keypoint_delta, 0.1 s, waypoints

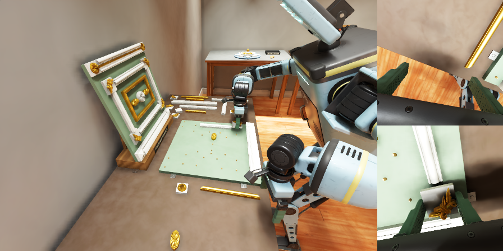R 253 571 882, 0 100 0, 21 0 98, 53. L 233 526 354, 0 100 0, 4 0 100, 110. Base. Camera 623, -3 54 84, 100 5 0

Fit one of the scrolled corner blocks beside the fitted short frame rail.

R500506500502500510498500490 L500499501502501499499500499
